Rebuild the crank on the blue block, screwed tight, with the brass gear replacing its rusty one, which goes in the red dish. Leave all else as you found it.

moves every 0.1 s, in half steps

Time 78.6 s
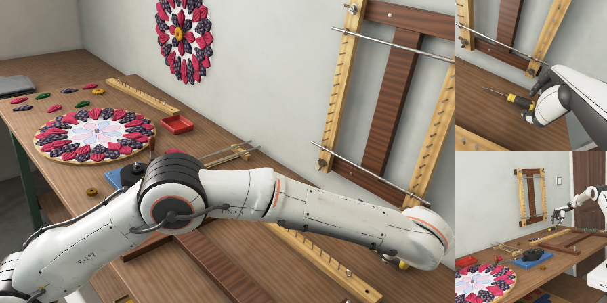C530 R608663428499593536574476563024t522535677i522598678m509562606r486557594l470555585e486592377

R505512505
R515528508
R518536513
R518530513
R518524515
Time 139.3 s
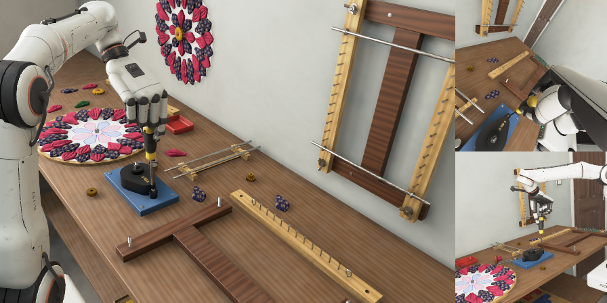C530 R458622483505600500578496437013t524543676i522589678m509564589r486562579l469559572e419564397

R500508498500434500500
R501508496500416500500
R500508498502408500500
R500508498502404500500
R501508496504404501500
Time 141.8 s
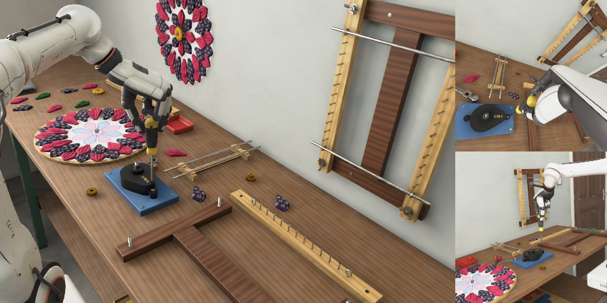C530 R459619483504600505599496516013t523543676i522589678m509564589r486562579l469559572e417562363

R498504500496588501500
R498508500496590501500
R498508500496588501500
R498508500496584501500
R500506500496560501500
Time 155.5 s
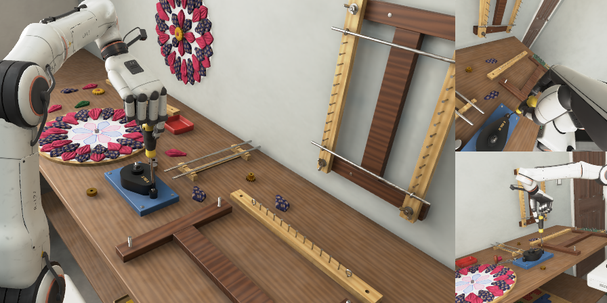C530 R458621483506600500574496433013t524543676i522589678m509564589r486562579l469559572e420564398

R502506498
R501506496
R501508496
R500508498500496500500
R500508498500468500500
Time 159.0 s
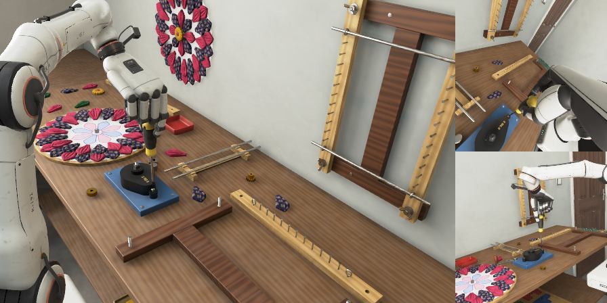C530 R458620483506600501578496438013t524543676i522589678m509564589r486562579l469559572e419563396

R500504498496514501500
R500500498498504502500
hold
R501498496
hold
R501500496
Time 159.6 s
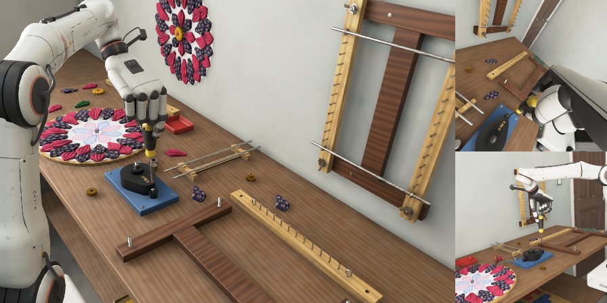C530 R458620483506600499574495433013t524543676i522589678m509564589r486562579l469559572e420564399

R500502498
R502504498
R502506498
R501508496
R499508496
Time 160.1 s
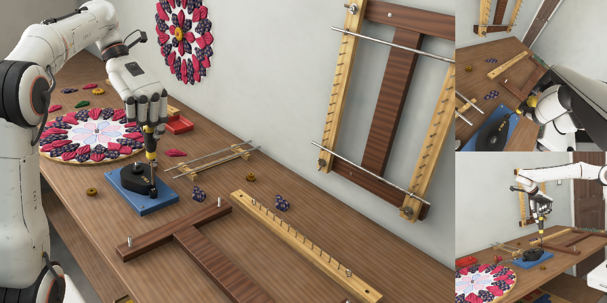C530 R458622483506600499574495433013t524543676i522589678m509564589r486562579l469559572e420564399

R500506498502476500500
R502502498502442500500
R501502496502424500500
R499502496502414500500
R500504498502406500500
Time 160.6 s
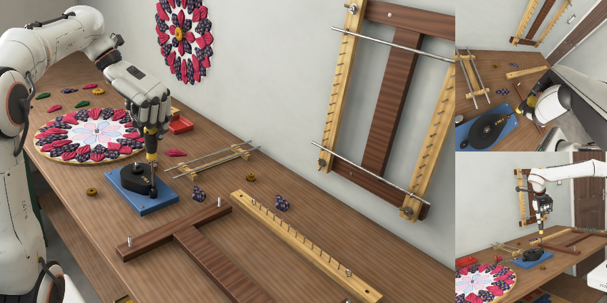C530 R458623483505600501598495479013t524543676i522589678m509564589r486562579l469559572e418561380

R502504498504404501500
R503504496504404501500
R501504496504414501500
R500504498504426501500
R502504498504434501500
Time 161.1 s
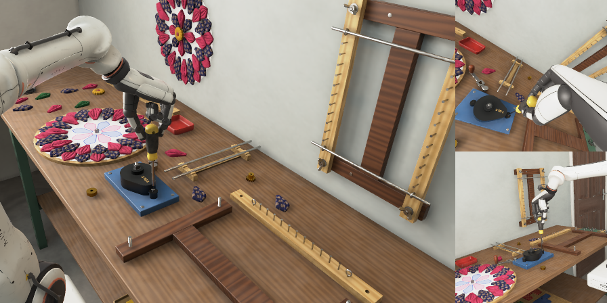C530 R459623483502600503581497558013t524543676i522589678m509564589r486562579l469559572e415563356

R504504499504448501500
R502502498504472501500
R502502498502490500500
R500502498502498500500
hold
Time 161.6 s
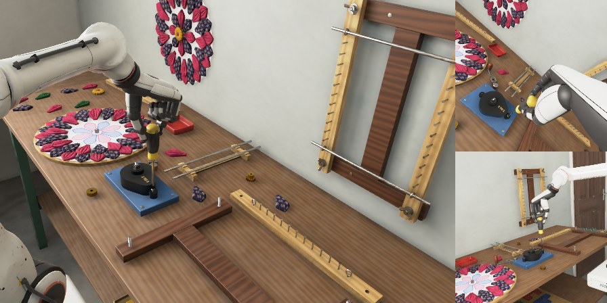C530 R459623483501600505564496577013t524543676i522589678m509564589r486562579l469559572e411564352

hold
hold
R500498498500506500500
R500492498500510500500
R500486498500512500500
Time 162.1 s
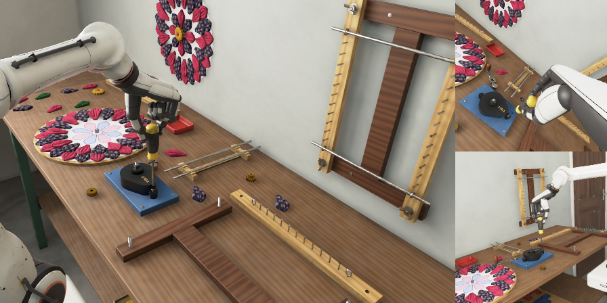C530 R459623483501600505567496574013t524543676i522589678m509564589r486562579l469559572e412564352

R500484498500512500500
R500486498500518500500
R500490498498530500500
R498492500498554500500
R496494499498574500500
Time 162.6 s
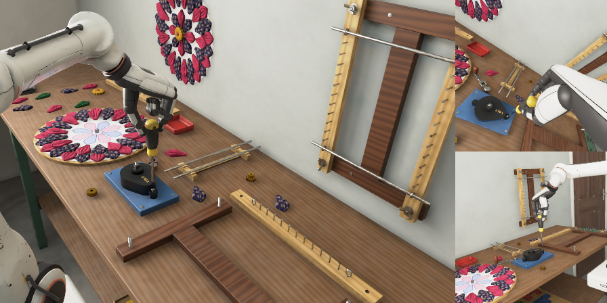C530 R459619483502600505585496553013t524543676i522589678m509564589r486562579l469559572e415563356

R496498499498584500500
R498502500496588499500
R498504502496588501500
R498504502496590501500
R500506500496588501500
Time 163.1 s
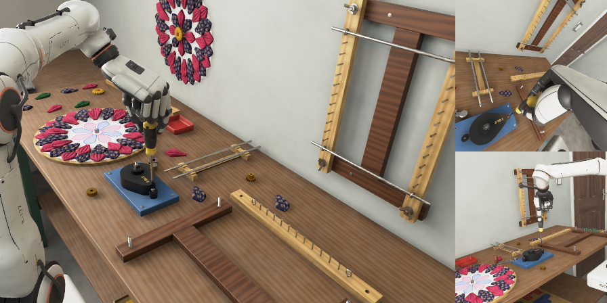C530 R458619483505600504596496474013t524543676i522589678m509564589r486562579l469559572e418561381

R500506500496582501500
R500506498496560501500
R500506498496532501500
R500504498498514502500
R500500498498504502500
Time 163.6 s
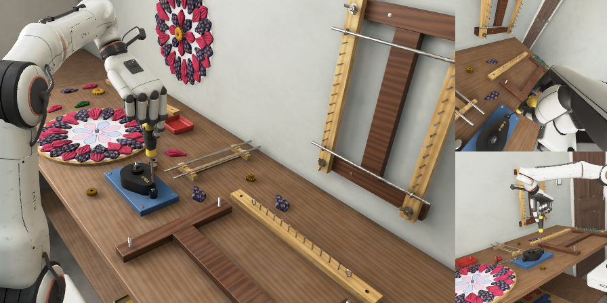C530 R458620483506600500574496433013t524543676i522589678m509564589r486562579l469559572e419564398

hold
hold
R509486491500494502500
R522474485500490502500
R538480473500482500500
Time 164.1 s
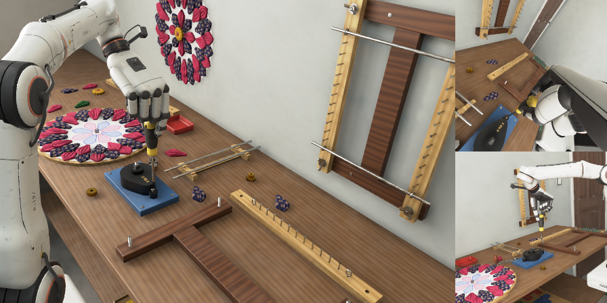C530 R460618481505600499577496436013t524543676i522589678m509564589r486562579l469559572e420564396

R548496467502476500500
R550502463502474500500
R552502463502474500500
R552502463500474500500
R552502463500474500500
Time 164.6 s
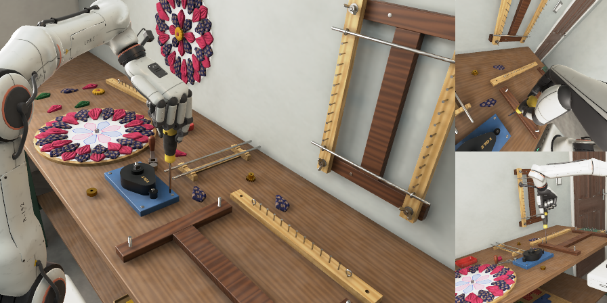C530 R474618473503600500590497456013t524543676i522589678m509564589r486562579l469559572e419561381

R550502465502474498500
R550502465502474498500
R550502465502474498500
R550502465500474500500
R549502467500476500500
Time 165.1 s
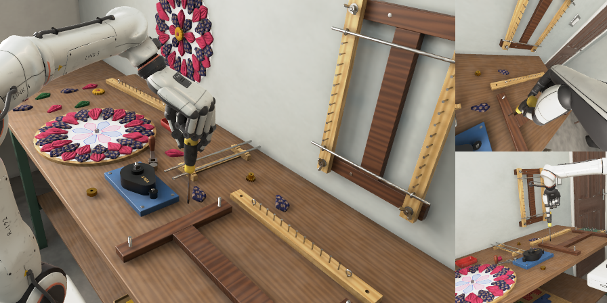C530 R486619464502600501597498477013t524543676i522589678m509564589r486562579l469559572e416561368

R549504467502476498500
R550504465502474498500
R550504465502474498500
R549506467500474498500
R549508467500476498500
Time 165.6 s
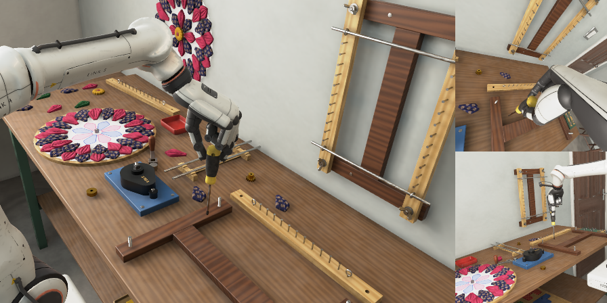C530 R501621455501600501600499504013t524543676i522589678m509564589r486562579l469559572e410562362

R552510465500476498500
R552510465502474498500
R552510465502474498500
R552508465500476498500
R549508467500476498500
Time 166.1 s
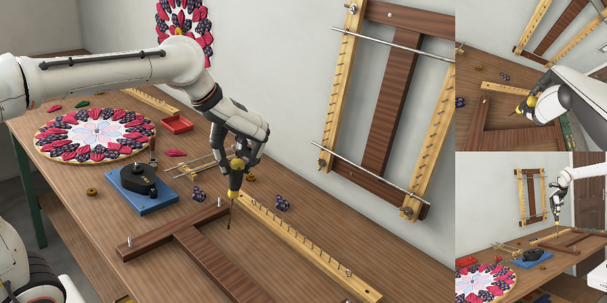C530 R514624446500600500596500528013t524543676i522589678m509564589r486562579l469559572e406562364

R549510469500476498500
R549510469500476498500
R549508467500476498500
R549508467500476498500
R549510467500476500500
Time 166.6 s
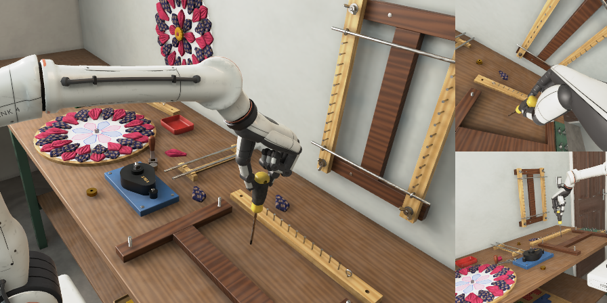C530 R528627437500600500587500550013t524543676i522589678m509564589r486562579l469559572e409561370

R549512467500476500500
R545514470500478500500
R527520480500486498500
R511524492500494498500
R502516498
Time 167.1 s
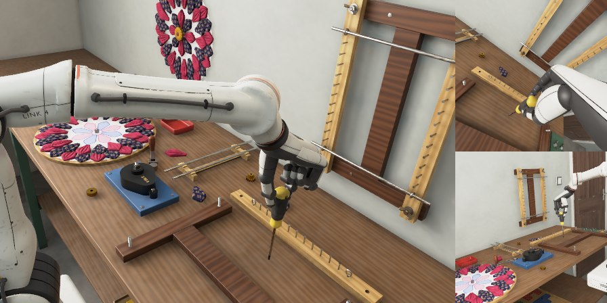C530 R537632431499600500577501564013t524543676i522589678m509564589r486562579l469559572e417561374

R500506498
hold
hold
hold
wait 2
R498498502
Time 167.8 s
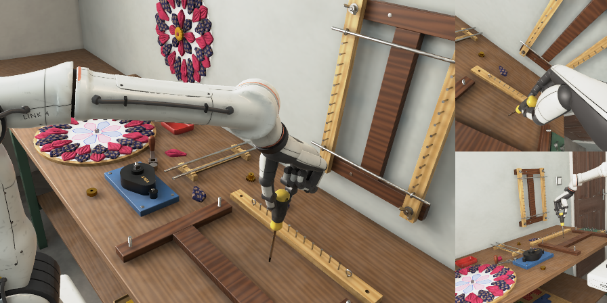C530 R537633431499600500577501563013t524543676i522589678m509564589r486562579l469559572e417561374

hold
hold
R498500500
Rt501536486
Rt501533488i506466487
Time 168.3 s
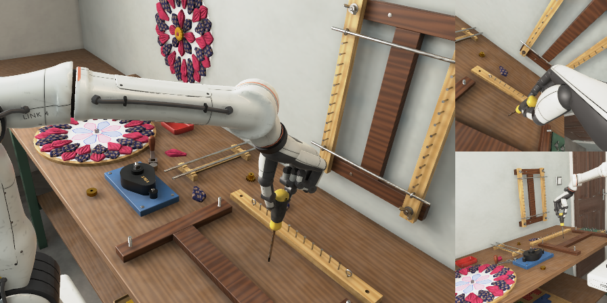C530 R537633431500600499577501563013t524543676i522589678m509564589r486562579l469559572e417561374

Rt500526492i504473491l500500499
R501498496t500519495i501480494r499500499
R507498481t502515496i500483495
R516500464t502513497i501487496l501500500
R523504455t502511498i501489497
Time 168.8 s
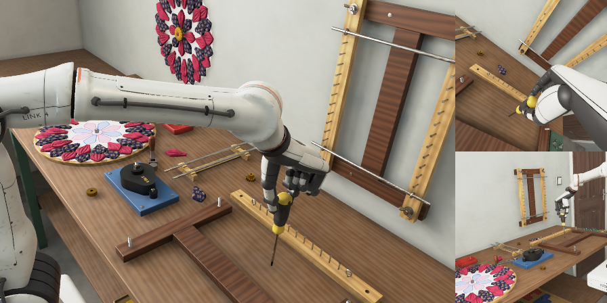C530 R539633428500600500577501563014t522542677i522589678m509564589r485561579l468559572e417561375

R527508454t501509498i501490497
R531512454t501509498i501492498
R533516454t501508498i501493498
R535526453m500500501r500500501l501500501
R537534453t501507498m500499502r500499502
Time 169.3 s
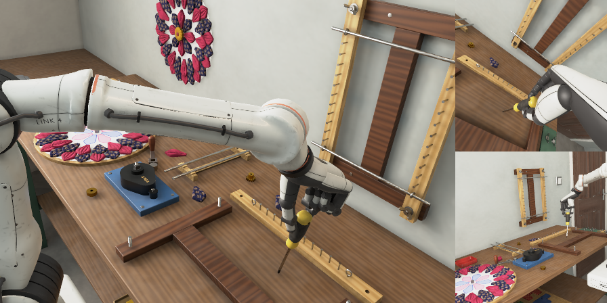C530 R548636415500600500577500563014t522542677i522590678m509564589r485561579l469559572e424561376

R537542455t501506499i501493499m500499502l501499502
R532546460t502506499m500499502r500499502
R523554469m500500502l501499502
R513554482m500500502
R493554507
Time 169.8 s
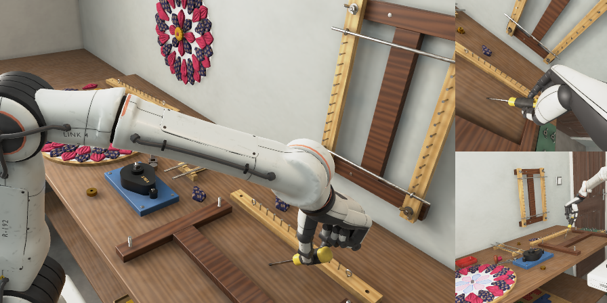C530 R555649406499600500577501564014t523541677i522590679m509563592r486560582l469558575e433562376

R475550529m500500502r500500501
R466544539l501500501
R463542541t500506499
R464542539t500504499i500495498m500500502r500499501l501500501
R466542539t500505499r500499502l501500501
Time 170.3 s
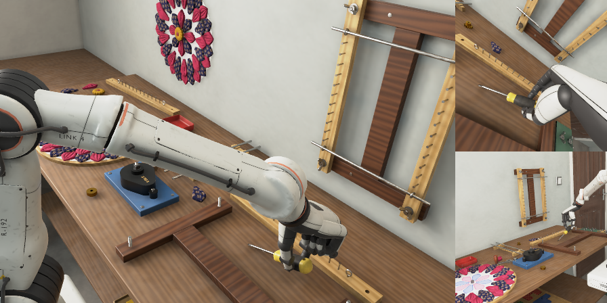C530 R548661414499600499577501564014t523541677i522590679m509562593r486560583l469558575e430562376

R471542534m500500502l501500502
R475542529m500500502
R485536516
R493528505
R498518500
